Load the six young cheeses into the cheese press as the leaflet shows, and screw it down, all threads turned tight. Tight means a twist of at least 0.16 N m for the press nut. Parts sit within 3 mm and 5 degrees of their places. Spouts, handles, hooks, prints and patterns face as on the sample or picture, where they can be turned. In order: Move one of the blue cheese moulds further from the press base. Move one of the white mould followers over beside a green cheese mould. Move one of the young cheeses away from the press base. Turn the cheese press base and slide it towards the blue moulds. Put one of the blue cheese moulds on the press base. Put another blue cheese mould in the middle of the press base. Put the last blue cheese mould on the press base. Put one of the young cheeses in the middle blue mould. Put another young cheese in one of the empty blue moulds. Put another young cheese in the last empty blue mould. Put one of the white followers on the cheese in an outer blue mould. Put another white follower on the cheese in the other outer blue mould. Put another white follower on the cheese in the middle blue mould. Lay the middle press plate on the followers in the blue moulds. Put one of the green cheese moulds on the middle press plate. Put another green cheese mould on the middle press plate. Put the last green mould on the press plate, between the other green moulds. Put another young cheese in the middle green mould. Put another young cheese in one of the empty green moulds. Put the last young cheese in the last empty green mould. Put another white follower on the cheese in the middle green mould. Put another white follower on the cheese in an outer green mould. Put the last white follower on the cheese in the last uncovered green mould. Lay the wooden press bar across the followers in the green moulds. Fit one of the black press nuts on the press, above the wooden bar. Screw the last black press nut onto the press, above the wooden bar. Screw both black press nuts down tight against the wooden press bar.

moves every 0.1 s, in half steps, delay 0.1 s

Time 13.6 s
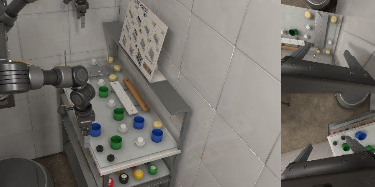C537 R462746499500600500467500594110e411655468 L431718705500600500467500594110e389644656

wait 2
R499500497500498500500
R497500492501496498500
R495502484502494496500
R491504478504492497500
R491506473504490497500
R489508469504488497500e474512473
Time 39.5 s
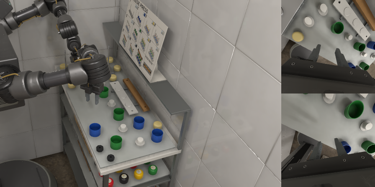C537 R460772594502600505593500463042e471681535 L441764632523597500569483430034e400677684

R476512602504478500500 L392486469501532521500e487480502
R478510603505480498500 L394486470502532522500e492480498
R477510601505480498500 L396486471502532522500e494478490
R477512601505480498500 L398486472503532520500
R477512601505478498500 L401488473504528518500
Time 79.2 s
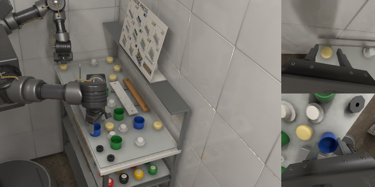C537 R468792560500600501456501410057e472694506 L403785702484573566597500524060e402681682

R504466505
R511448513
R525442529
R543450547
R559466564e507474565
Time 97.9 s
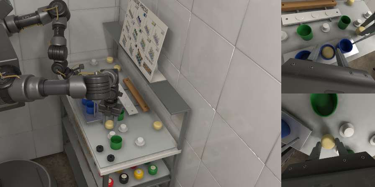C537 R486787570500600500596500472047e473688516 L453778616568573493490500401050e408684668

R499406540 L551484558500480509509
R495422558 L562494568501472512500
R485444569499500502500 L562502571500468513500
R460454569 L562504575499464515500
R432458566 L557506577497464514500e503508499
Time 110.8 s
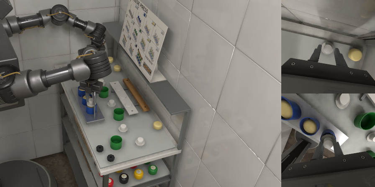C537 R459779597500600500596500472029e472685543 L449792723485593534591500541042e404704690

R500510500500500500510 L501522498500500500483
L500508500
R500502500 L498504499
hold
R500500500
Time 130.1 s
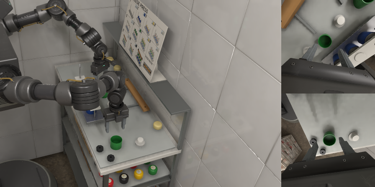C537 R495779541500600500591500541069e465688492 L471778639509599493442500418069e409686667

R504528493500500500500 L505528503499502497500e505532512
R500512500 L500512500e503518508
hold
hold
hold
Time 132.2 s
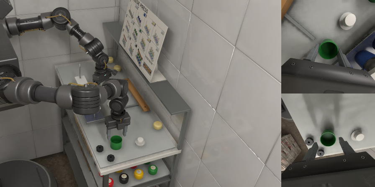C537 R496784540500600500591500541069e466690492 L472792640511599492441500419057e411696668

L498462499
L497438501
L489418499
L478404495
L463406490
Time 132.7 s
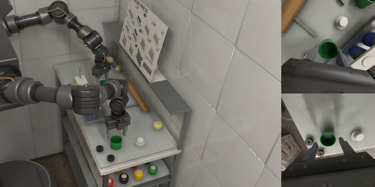C537 R496784540500600500591500541069e466690492 L470776639512599492441500419057e408684670

L447424486
L431450482
L417476482
L414492480
L422500482
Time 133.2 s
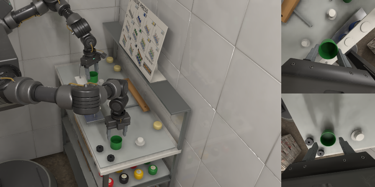C537 R496784540500600500591500541069e466690492 L452764635512599492441501419057e400672679

L442502486
L464506490e492492507
L482504495
hold
hold
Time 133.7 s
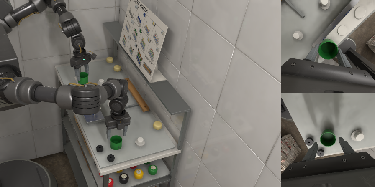C537 R496784540500600500591500541069e466690492 L443765633511599492441500419057e398671681

L500500500
hold
L500502500
R500508500 L500508500
R500520500 L500514500
R499532502 L500516500
R499538502e507532499 L502514501
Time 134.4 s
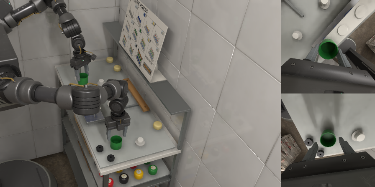C537 R496786540500600500591500541069e467692493 L443767633511599492441500419057e399672681

R500532500e506536497
R500522500500500500484e504520497 L500504500500500500510
R500510500
hold
hold
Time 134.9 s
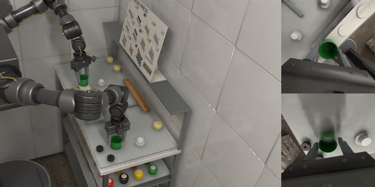C537 R496792540500600500591500541056e468697493 L444768632511599492441500419066e399673681

R500498500 L499498502
R500490500500500500496 L500488500
R498478504 L500476500
R501466521 L504464500
R506460541 L512460499500498500500
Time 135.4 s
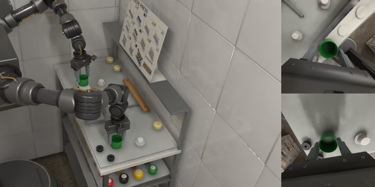C537 R496790540500600500591500541056e467695493 L444765633511599492441500419067e398671681

R509458570 L533472497498492499500
R511460591 L554492496497486496492
R514464604 L575514498497472494500
R513470606 L583530505496458491500
R506472605 L580540524495450488500
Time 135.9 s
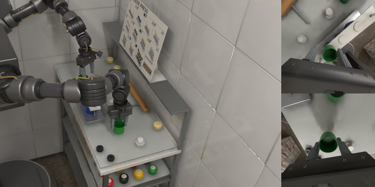C537 R498780561500600500591500541056e472689513 L456762632515599492453500411059e402674676

R500468608 L569544545495444484500
R484464604e500474590 L554546573497440480500
R465462597 L542546592498438478500
R443460583e487462559 L537546603501438476500
R425462562e483456541 L535544602504440475500
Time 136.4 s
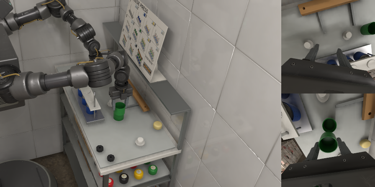C537 R495771587500600500591500541056e472683534 L471774648532595501503500400059e404686683

R409462541e483458520 L537544603507440474500
R400466523e486466506 L537540603508442475500
R398472515 L536538604510444476500
R402480510 L535530606512448477500
R417492509 L532522611516450479500e515538483
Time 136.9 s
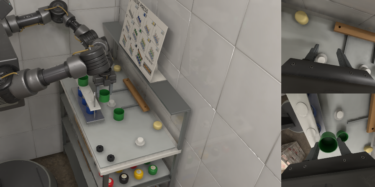C537 R471763596501600500591499541056e468674538 L481784674544586526552500414059e405698686

R436502505 L531510613516452481500
R462512503 L528498607515458483500
R484516501 L523490600514466487500
R496512500 L517486585511478492500
L512488567507488495500e496518507
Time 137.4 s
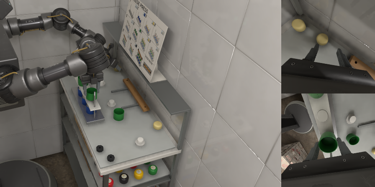C537 R459765597500600500591500541056e469675540 L488785701541575552579500438059e408705682

L506496544e494520515
L503504524e497516510
L502506510
L501502503
R500498500
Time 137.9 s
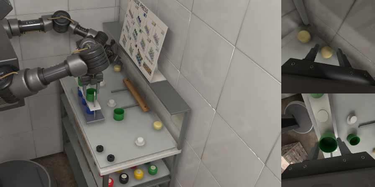C537 R459765597500600500591500541056e469675540 L489785710540573555581500441059e407709684

hold
hold
hold
R500504500
R500510500
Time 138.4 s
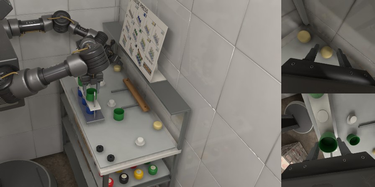C537 R459765597500600500591500541056e469675540 L489785710540573555581500441059e407709684

R500514500
R500514500
R500510500
R498508499500500500510
hold
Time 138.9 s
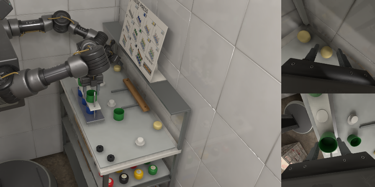C537 R459768597500600500591500541056e470677540 L489785710540573555581500441059e407708684

hold
hold
R500498500
R500488500
R500474500
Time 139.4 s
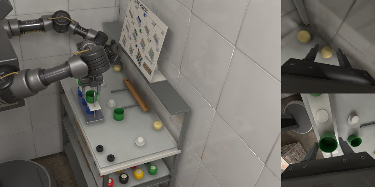C537 R459768597500600500591500541066e469677540 L489785710540573555581500441059e407708684

R506456501
R516444504e480452492
R539456507e479452498
R562478510e487474504
R587506514
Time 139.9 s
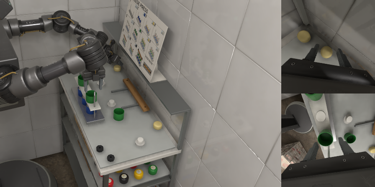C537 R464758598500600500591500541066e466669539 L489785710540573555581500441059e407708684

R602526512
R606542503
R600552489
R579562474
R560568463
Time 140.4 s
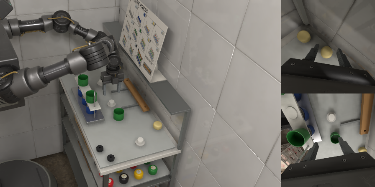C537 R490766598499600500591501541066e469678543 L489785710540573555581500441059e407708684

R537572467
R522570480
R506554492
R501534498
R500514500
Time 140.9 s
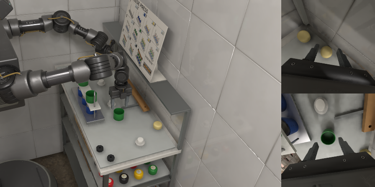C537 R497782593500600500591500541066e473688542 L489785710540573555581500441059e407708684

hold
hold
R500508500
R499520502
R499532502
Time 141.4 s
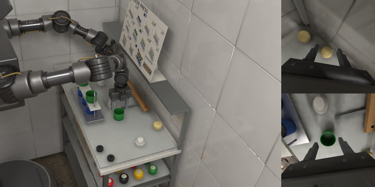C537 R497785593500600500591500541066e473689542 L489785710540573555581500441059e407708684

R500538500
R498534499
R498522499
hold
hold
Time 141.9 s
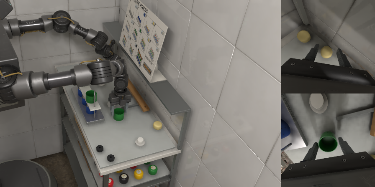C537 R497792593500600500591500541066e474694543 L489785710540573555581500441059e407708684

hold
R499500502500500500487
hold
R500500500
hold
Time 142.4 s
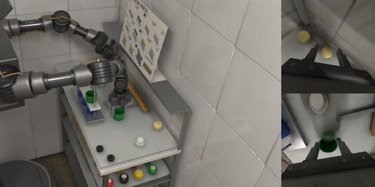C537 R497792593500600500591500541057e474694543 L489785710540573555581500441059e407708684

R500494500
R500484500500500500496
R497468510
R493454526
R488444550
R485442569
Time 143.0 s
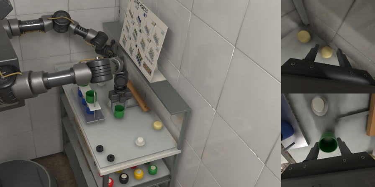C537 R496785596500600500591500541057e473689546 L489785710540573555581500441059e407708684

R472444576
R455446569
R436450554
R418454536
R406458521
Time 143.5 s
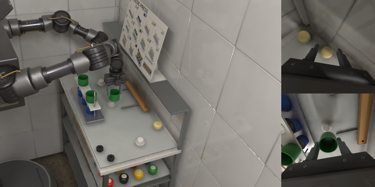C537 R485771613500600500591500541057e467681557 L489785710540573555581500441059e407708684

R401462509
R400468502
R402474501
R414484500
R430494500
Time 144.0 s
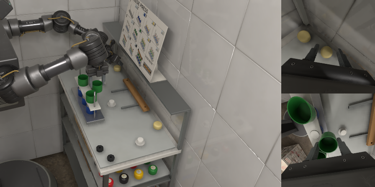C537 R460763615501600500591499541057e465674557 L489785710540573555581500441059e407708684

R451504499
R473512500
R489514499
hold
hold
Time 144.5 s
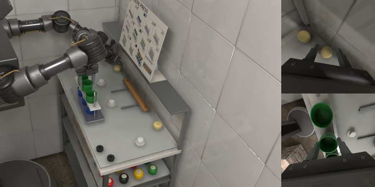C537 R451765615500600500591500541057e465676558 L489785710540573555581500441059e407708684

hold
R500504500500500500508 L498508499
R502508501 L500518500
R502514501 L501532498
R502514501 L501538498
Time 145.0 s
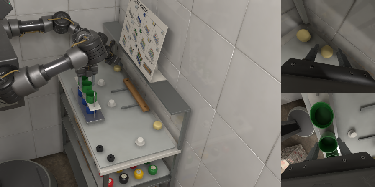C537 R451766615500600500591500541057e465677559 L489788710540573555581500441059e408711684

R501512498 L499534497
R498508499500500500510 L498520499500500500497
R498504499 L498508499500500500496
L500502500500500500497
hold
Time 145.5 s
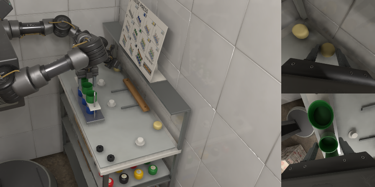C537 R451768615500600500591500541067e466678559 L489794709540573555581500441053e408715683

L500500500500500500497
hold
L500498500500500500497
hold
L500498500500500500497
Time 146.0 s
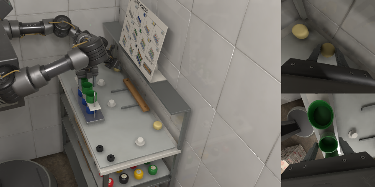C537 R451768615500600500591500541067e466678559 L489793709540573555581500441046e408715683

hold
R500498500
R500488500 L498490499
R500474500 L498478495
R504458497500504500500 L496464478500502500500
R513448493503510499500e488460480 L491458452500506500500
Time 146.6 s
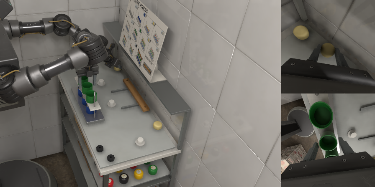C537 R452764615500600500592500540067e465675558 L489790708540573555580500440046e408711683

R530456486503520499500e487456468 L487454426500516500500
R547474479504532502497e495470461 L485456404500524500500
R560496475505550503500 L485460391500532500500
R571512472509566500497 L485464386500536500500
R578524466512574499500 L483466385500536500500e494454495
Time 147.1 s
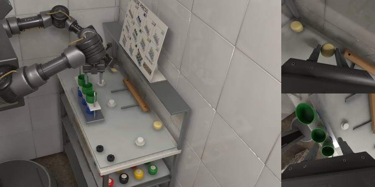C537 R464759610500600504600500505061e466671547 L485779684552573545565500424046e406699685

R581530465514576498500 L481466384500538500500e498456487
R583536457515576497500 L477466384499538502500e499460484
R588540449515574492500 L472464384499538502500
R586542439514566489500 L468462389500538500500
R582544432515560488500 L462462390500538500500
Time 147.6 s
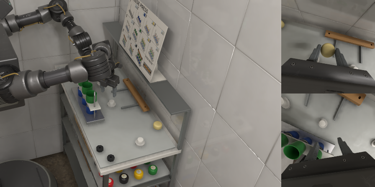C537 R486768598510598515582500443061e472682529 L479770655564573525537500407046e405689682

R579546431516552486500 L455460396500538500500
R581548431515548483500e504542432 L449456399499538502500
R584552438514542482500e502542445 L441454406499538502500
R587554446512538481500 L435454412500536500500e484452492
R592556453511534479500 L433458420500532500500e486454488
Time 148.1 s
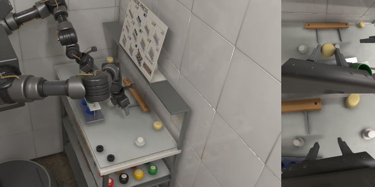C537 R508781581531593519551501414061e473694513 L465758629568573503504500400046e402678679

R596552462509530478500 L437464427499528502500e490460481
R603542470509528478500 L445478437499518502500
R609526482508524477500 L457494453500510500500
R607504497507520479500 L473508470
R602482512505516482500 L487514486
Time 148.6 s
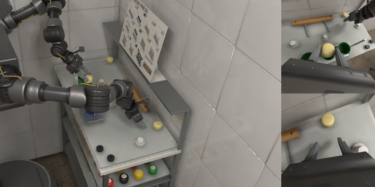C537 R534790574551584516529500404061e475705513 L452754615568573493489501401046e402671672

R586470520504510488500 L496512498
R568472522502504492500
R544484519500502496500
R526496511
hold
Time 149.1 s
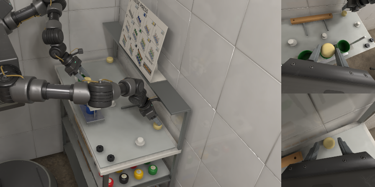C537 R550786578557581514524500403061e476706522 L452756615568573493489500401046e403672671

hold
R499500502
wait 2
R499508502 L500508500
R497518501 L500518500
R497528501 L500528500
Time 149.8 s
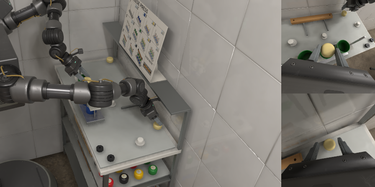C537 R550787578557581514524500403061e476707522 L452757615568573493489500401046e403674671

R499534502 L500532500
R499528502 L500526500
R498520499 L500516500
hold
R500502500500500500497 L497504501499500502504
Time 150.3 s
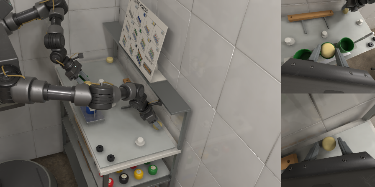C537 R550794578557581514524500403061e477711523 L452762615568573493489500401046e405678671

hold
L500504500
R499500502500500500497
L500504500500500500500
R500498500500500500497
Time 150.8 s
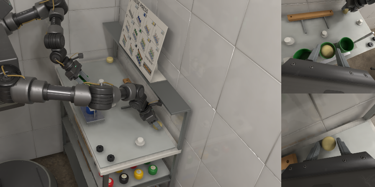C537 R550794578557581514524500403055e477711523 L452763615568573493489500401050e405678671

hold
R500500500500500500497
hold
R500500500500500500497
hold
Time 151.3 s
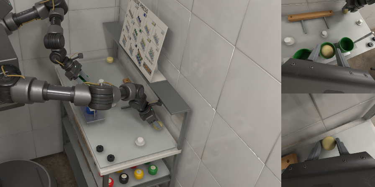C537 R550793578557581514524500403047e477711523 L452763615568573493489500401050e405678671

R502500501500500500497
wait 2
R500498500 L500502500
R497492501e500490500 L500492500
R493482501e499480497 L501484503
R471476508 L510484521499498502500
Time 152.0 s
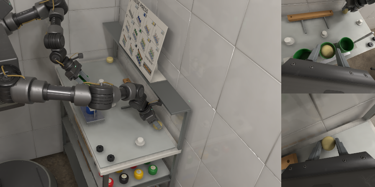C537 R550793578557581514524500403046e477709523 L452762615568573493489500401050e405677671

R445474514500502500500 L518490543501496503500
R420470524500506500500 L532498568501486507500
R404466529500510500500 L543504590500474513509e483502541
R397460530500512500500 L548508602498462517500e489502526
R394456531500514500500 L549510609498452517500e495504513
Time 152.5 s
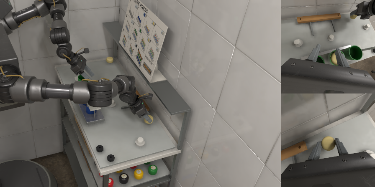C537 R532785583558581512519500402046e476702521 L460761630563578502503500400059e401678681

R398450532500516500500 L540516613498446512500
R398448532500518500500e491438574 L531522618497446510500
R399444533497520501500e479410593 L517530619499446506500
R400442532497522501500e463394609 L505536615501448503500
R399444529498524499500e447386615 L500544613501450498500
